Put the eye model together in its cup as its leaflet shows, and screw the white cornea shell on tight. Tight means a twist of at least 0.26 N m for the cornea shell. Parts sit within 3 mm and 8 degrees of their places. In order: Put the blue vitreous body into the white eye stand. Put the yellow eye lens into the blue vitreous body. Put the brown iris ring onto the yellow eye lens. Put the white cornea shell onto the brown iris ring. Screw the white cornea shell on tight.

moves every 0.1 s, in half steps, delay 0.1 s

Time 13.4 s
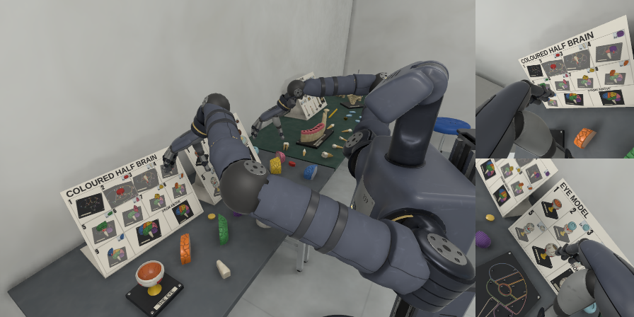C528 R524614518500600500401500517096t515488623i521606624m504606625r487607622l472604602e628563511 L456601436500600500599500483096t515512623i521394624m504394625r487393622l472396602e499566353

hold
L503500490
L505500472
L508498446
L513498419
L517500403
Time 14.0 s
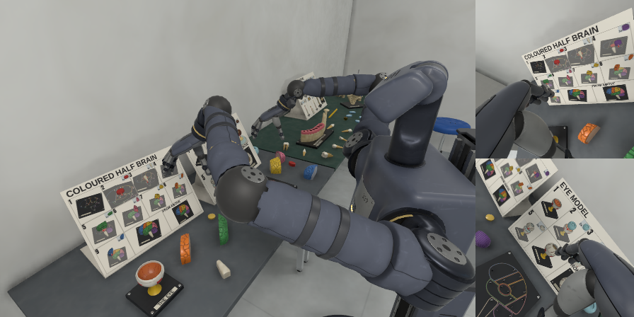C528 R524614519500600500401500517096t515488623i521606624m504606625r487607622l472604602e628563511 L458601425500600500599500483096t515512623i521394624m504394625r487393622l472396602e497565342

L517500397
L517500397
L519500397
L519500395
L519498395
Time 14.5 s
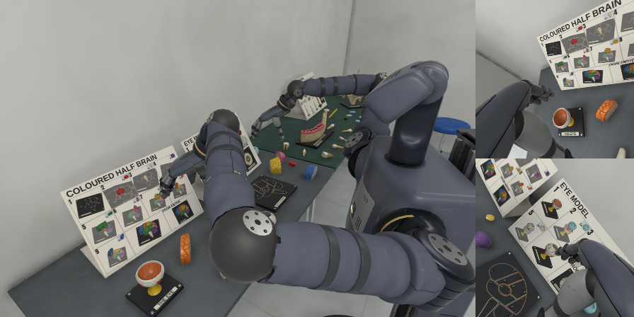C528 R524614518500600500401500517096t515488623i521606624m504606625r487607622l472604602e628563511 L463601398500600500599501483096t515512623i521394624m504394625r487393622l472396602e498566313

L517498397
L517500397
L519500397
L519500397
L518500399
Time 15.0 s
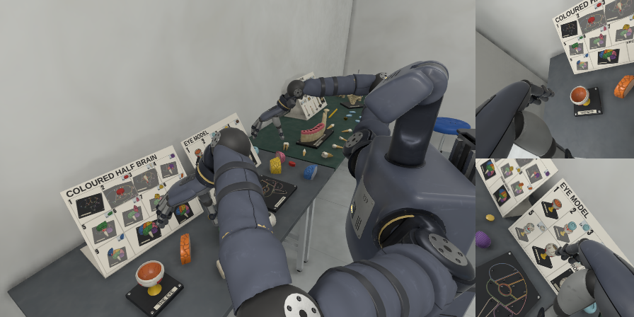C528 R524614518500600500401500517096t515488623i521606624m504606625r487607622l472604602e628563511 L468601370500600500599501483096t515512623i521394624m504394625r487393622l472396602e508571288

L518500399
L517500397
L517500397
L518500399
L518500401
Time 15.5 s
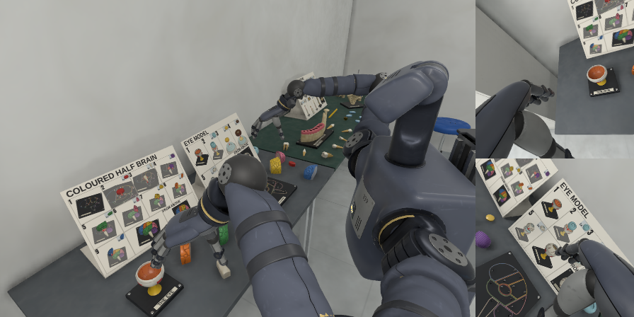C528 R524614518500600500401500517096t515488623i521606624m504606625r487607622l472604602e628563511 L473601342500600500599500483096t515512623i521394624m504394625r487393622l472396602e526580267

L514500417
L509500442
L506500470
L503500490
hold
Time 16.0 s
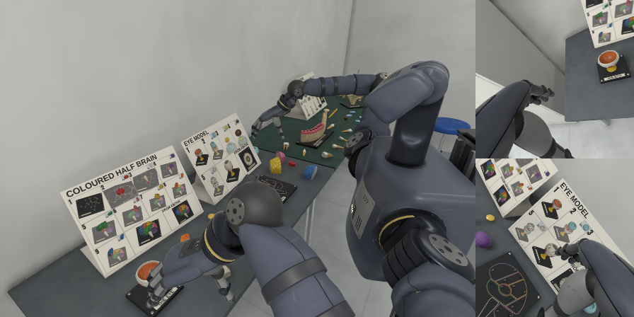C528 R524614518500600500401500517096t515488623i521606624m504606625r487607622l472604602e628563511 L476601328500600500599500483096t515512623i521394624m504394625r487393622l472396602e537585260

hold
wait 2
Ri501500500r500489501l500498501
Ri502500500m501500500r500458494l502476507
Rm502500500r502436467l506446496
Rm502500500r503448447l507438468
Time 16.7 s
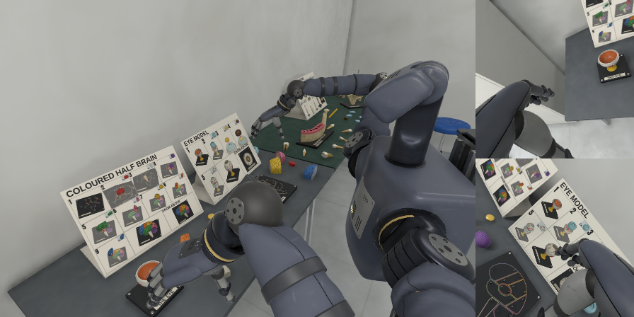C528 R524614518500600500401500517096t515488623i522605624m504606625r487579621l473590608e628563511 L476601329500600500599500483096t515512623i521394624m504394625r487393622l472396602e536585260

Ri501500500r502475456l504461454
Rl502488462
hold
Rr500501495l501500494
Rr500500498l500500498 B505500495
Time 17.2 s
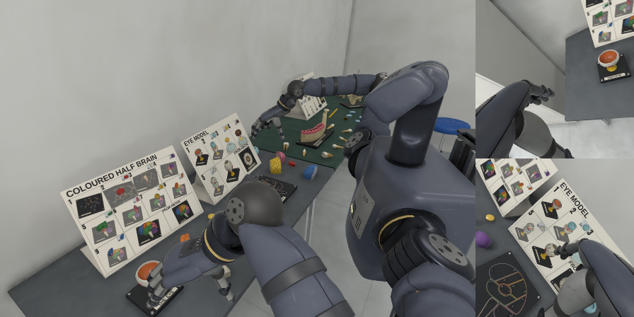C528 R524614518500600500401500517096t515488623i524605624m506606625r490539571l479539561e628563511 L476601329500600500599500483096t515512623i521394624m504394625r487393622l472396602e536585260

Rr500500498l500500499 B518500482
R498502501r500500498 B534499465
Rr500500498 L488504505 B544498454
R490506506r500501499 B546498453
Rr500501499 L497500503 B540499460
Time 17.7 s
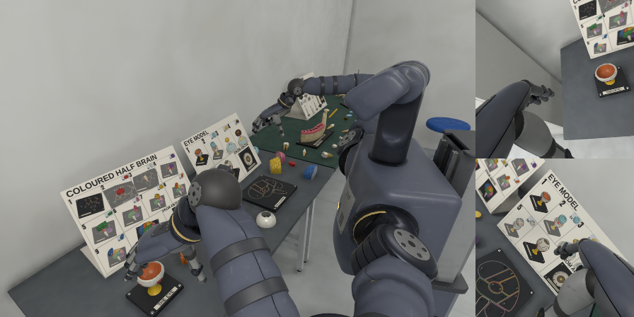C528 R524614529500600500404500528096t515488623i524605624m506606625r490539567l479539560e627563510 L455601346500600500596500472096t515512623i521394624m504394625r487393622l472396602e504585273

B527499473
hold
R506494493 L510496492
hold
L501500498
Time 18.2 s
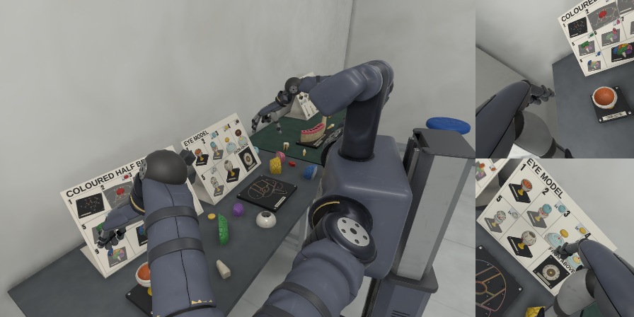C528 R525614535500600500406500534096t515488623i524605624m506606625r490540566l479539560e626563510 L444601357500600500594500466096t515512623i521394624m504394625r487393622l472396602e492585279

hold
hold
R502500501
hold
hold
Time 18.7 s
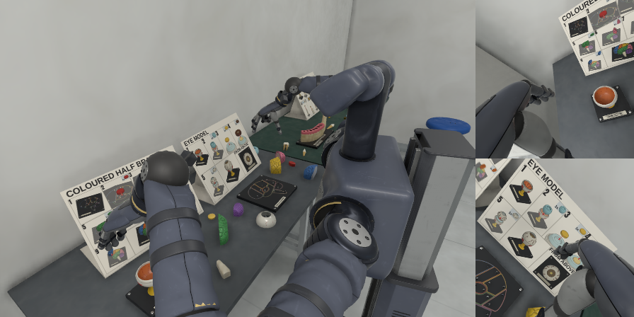C528 R525614535500600500406500534096t515488623i524605624m506606625r490540566l479539560e626563510 L444601357500600500594500466096t515512623i521394624m504394625r487393622l472396602e492585279

hold
R502510517500502500500t500505501i500491501m500494500
R505520535t500512501i500485501m500488500
R509534560500506500500i500486500m500488500
R510546581500508500500t500511500i500496500m500489500
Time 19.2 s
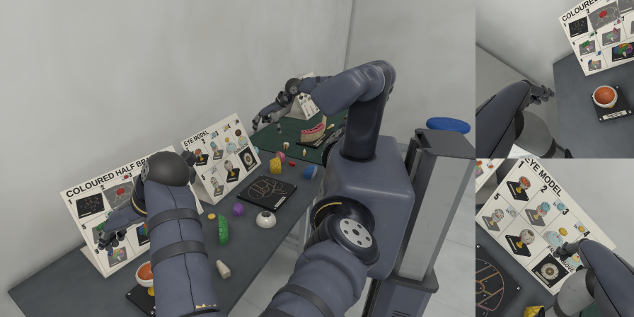C528 R526617540500600500406500535085t515496624i524593626m506598625r490540566l479539560e625565512 L444601357500600500594500466096t515512623i521394624m504394625r487393622l472396602e492585279

R511554592500508500500i500498500m500495500
R511554594502508501500t500503500i500498500m500499500
R509552593502510501500t500507501i500495500m500498500r500500499l500500499
R506552595502510499500t500501500i500499500r500499500l501500500
R499550597502510499500i500501500r500500501
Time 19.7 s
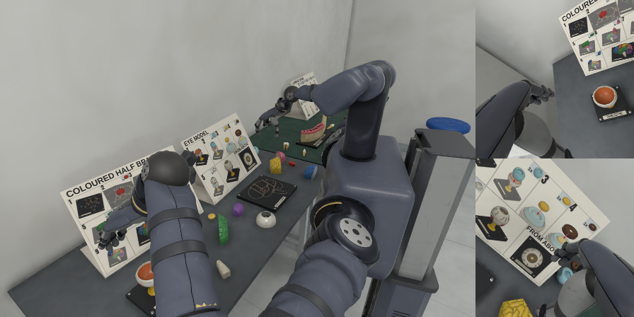C528 R528631565500600499410500543069t515506625i524588625m506591625r490540566l478539559e619574520 L444601357500600500594500466096t515512623i521394624m504394625r487393622l472396602e492585279

R491548597500510500500r500500501
R481542596502510501500
R469538595502510501500
R450532588502510501500
R438532579502510501500
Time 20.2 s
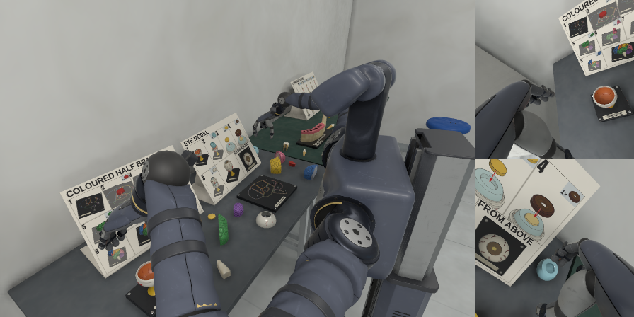C528 R523643591500600499414500551070t515504624i524589625m506589625r490540566l479539560e602596530 L444601357500600500594500466096t515512623i521394624m504394625r487393622l472396602e492585279

R441550561502508499500
R451568543502506499500
R473562524502504501500
R491546510502504501500
R499522502
